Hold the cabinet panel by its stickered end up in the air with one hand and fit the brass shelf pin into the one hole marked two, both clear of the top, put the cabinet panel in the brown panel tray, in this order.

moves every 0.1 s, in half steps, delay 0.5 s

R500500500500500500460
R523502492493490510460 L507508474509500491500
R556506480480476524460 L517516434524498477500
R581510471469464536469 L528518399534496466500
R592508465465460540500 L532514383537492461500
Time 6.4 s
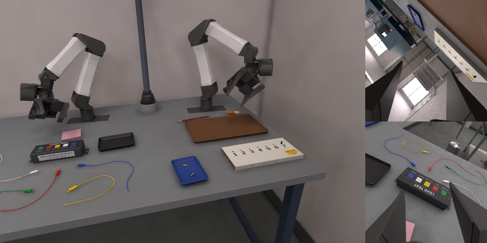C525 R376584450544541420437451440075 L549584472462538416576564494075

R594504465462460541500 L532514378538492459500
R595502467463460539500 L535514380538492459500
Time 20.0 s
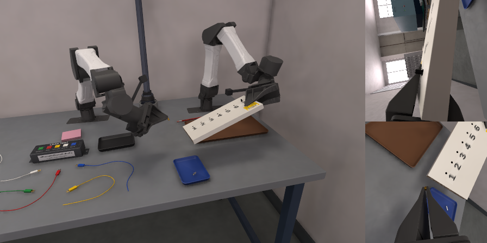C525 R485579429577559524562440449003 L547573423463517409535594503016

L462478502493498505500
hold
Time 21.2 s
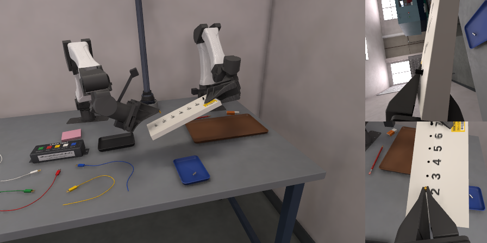C525 R479576431579554527548471417003 L518572428464515408536593501016

hold
R502500496
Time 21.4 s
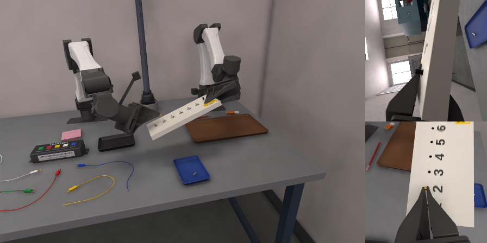C525 R479578432579555526548471417003 L518572428464515408536593501016

R504502497
R505502496
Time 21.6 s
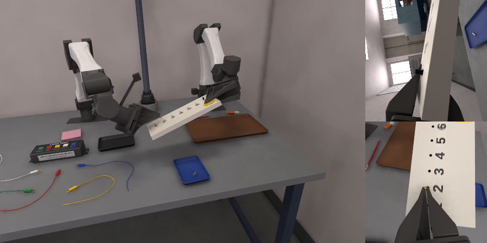C525 R479579432579555526548470417003 L518572428464515408536593501016

R505504496499500502500
R506506497
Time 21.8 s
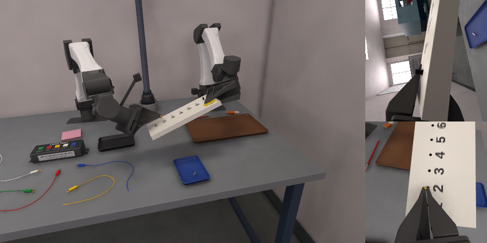C525 R479579432579556526548471417003 L518572428464515408536593501016

R505508498500498500500
hold
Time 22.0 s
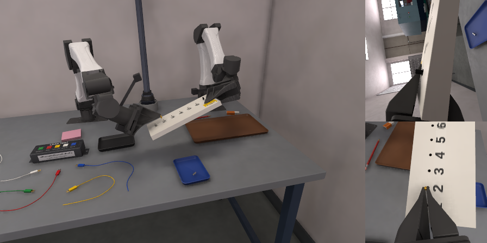C525 R480579432579556526548471417003 L518572428464515408536593501016

hold
hold
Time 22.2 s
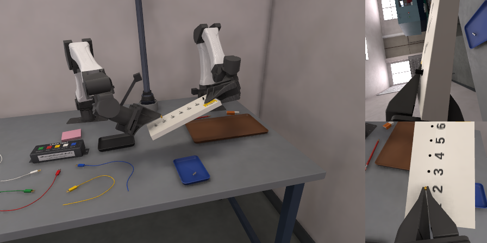C525 R480579431579556526548470417003 L518572428464515408536593501016

R501502503
R503504504502500501500
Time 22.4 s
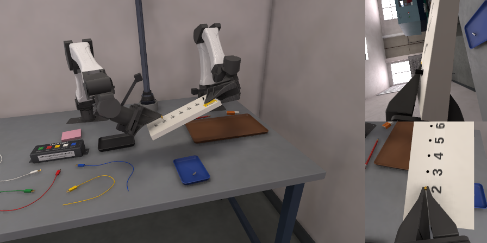C525 R480579431579556526548470417003 L518572428464515408536593501016

hold
R503504504
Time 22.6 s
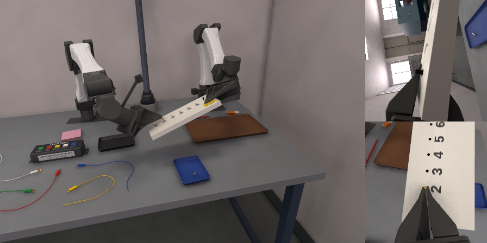C525 R481580431579556526548470418003 L518572428464515408536593501016

hold
R502506501
R503506499502498501500
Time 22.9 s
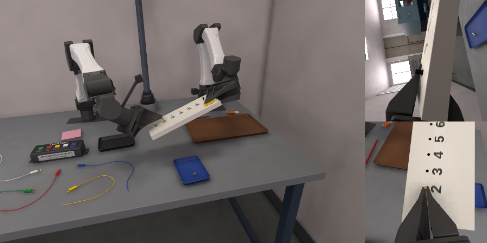C525 R481580431579556526548470418003 L518572428464515408536593501016

R504506500
hold
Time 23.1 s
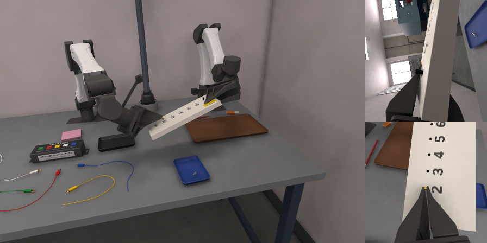C525 R481581431579556526548471417003 L518572428464515408536593501016

hold
R502504501
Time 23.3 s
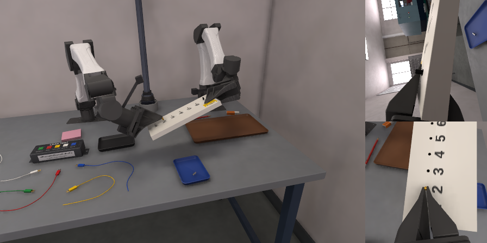C525 R481581431579556526548471417003 L518572428464515408536593501016

hold
hold
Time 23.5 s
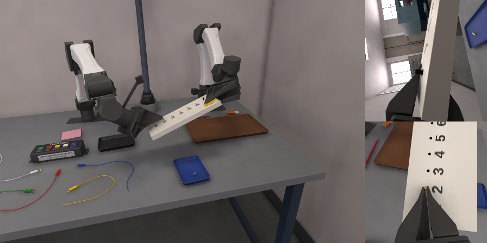C525 R481581431578556527549471418003 L518572427464515408536593501016

R501504503501500503500
R501504503503500504500 L496472498
R500512500503500506500 L494464499490502510500
R499522497501500510500 L489454499488504514500
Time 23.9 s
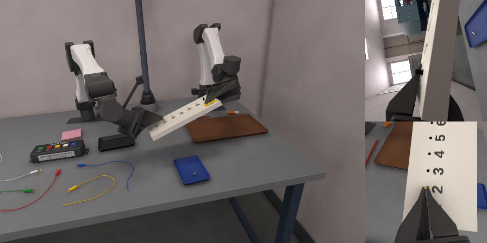C525 R481581431578556527549471418003 L518572427465515408536593501016

R497530496499502511500 L484444500484508516500
R496536495497504514500 L484436500483508518500
R496536495 L483434502
R496528495498504512500 L486438501
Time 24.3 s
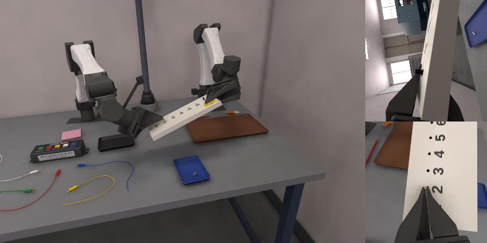C525 R481581431578556527549472417003 L518572427464515408536593501016

R497512496499502506500 L494458499491504513500
R500500500499500502500 L502476496493500508500
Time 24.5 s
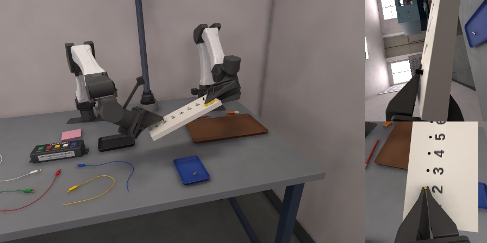C525 R481582431577557528550473417003 L518572428464514408536593500016

R500498500499500502500 L501478498493500508500
hold
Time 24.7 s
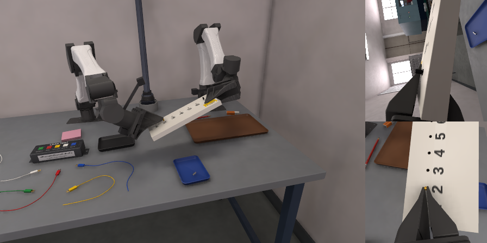C525 R482583431577557528550474417003 L517572428464514408536593500016

R500502500499500502500 L496476498
hold
hold
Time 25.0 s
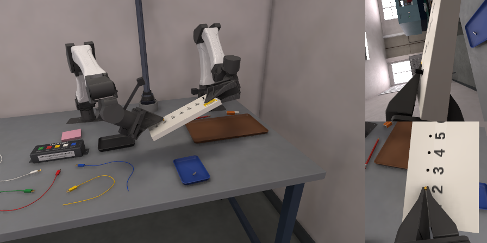C525 R482582431577557528550473417003 L518572428464514408536593500016

R500504500498500499500
L496472498
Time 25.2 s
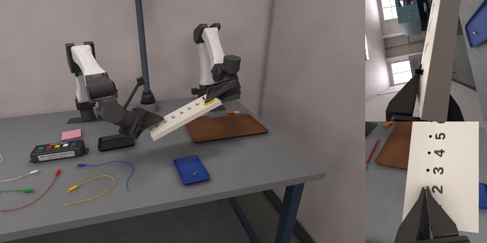C525 R482582431578556528550473417003 L518572428465514408537593501016

R498514499498502504500 L492462498490504510500
R497522496497502510500 L485450499487506516500
R496532495495504513500 L482438499485508519500
R495538493496504516500 L481428501483510523500
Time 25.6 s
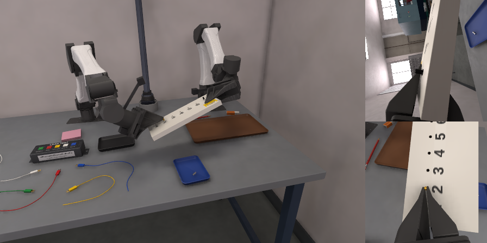C525 R482582431578556529550473417003 L518572428465515408536593501016

R493538492496506516500 L481428501483510523500
R494532494497504514500 L484434500
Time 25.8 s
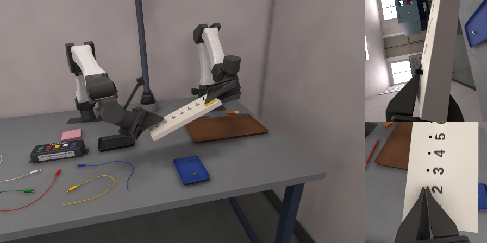C525 R482582431578556528550473418003 L518572428465515408537593501016

R496516498498502508500 L491456500490504515500
R498498499499500502500 L499476497494500511500
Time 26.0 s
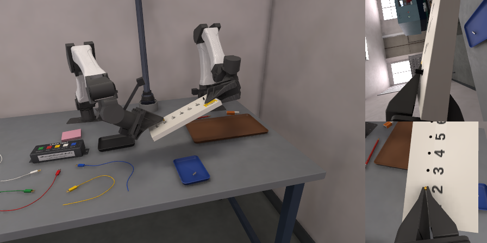C525 R482582431578556528550473418003 L518572428464514408537593500016

R498496499499500502500 L501478498495498509500
hold
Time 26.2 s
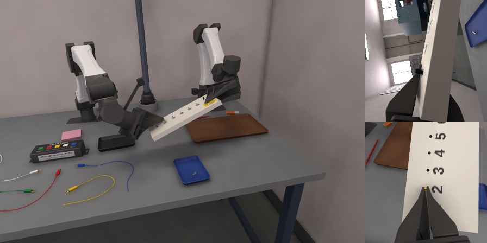C525 R482583431578556528550472418003 L518572428464514408537593499016

L496476498493500508500
R500504500
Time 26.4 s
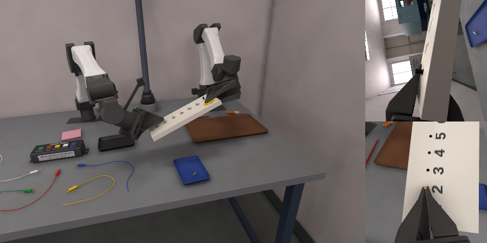C525 R482583431578556528550472418003 L518572428463514408537593499016

R500504500499500502510
hold
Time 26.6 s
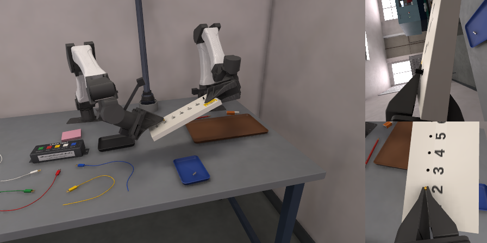C525 R482582431578556528550472418003 L518572428464514408537593500016

hold
hold
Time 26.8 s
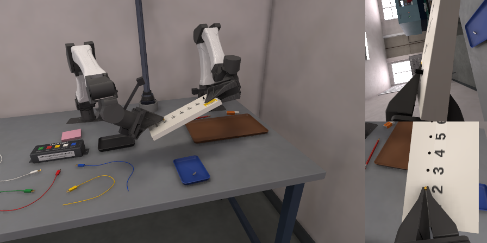C525 R482582431578556528550473418003 L518572428464514408537593500016

R500502500
R500496504497500501500
R502492508496500500500
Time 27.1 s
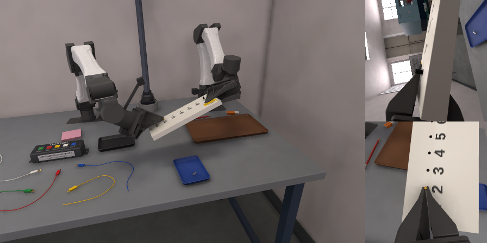C525 R482582431578556529550473418003 L518572428464514408537593500016

R504488509496498498500
R506490506496498498500
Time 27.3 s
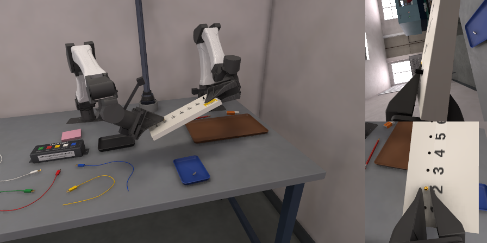C525 R482582431578556529550473418013 L518572428464514408537593500016

R504492502
R502494501
hold
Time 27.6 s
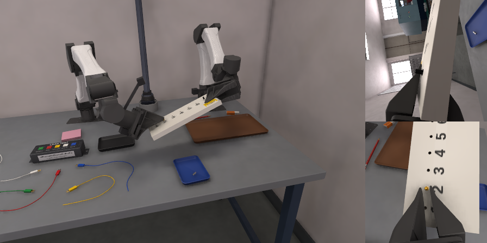C525 R482581432578556528550472418013 L518572428464514408537593500016

hold
R503496499
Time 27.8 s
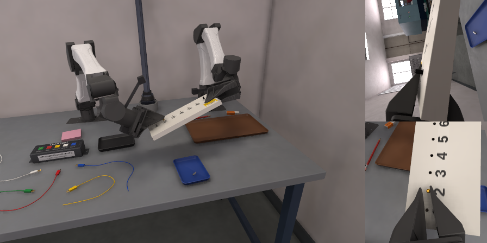C525 R482581433578556528550471418013 L518572428464514408537593500016

R505498498
hold
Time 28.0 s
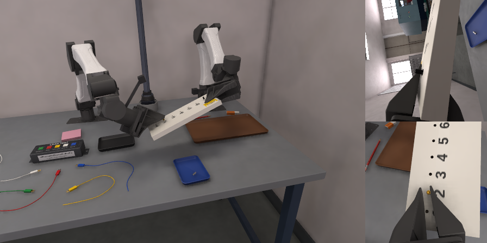C525 R483581433578556528550471419013 L518572428464514408537593500016

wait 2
R501502498500500500486
hold
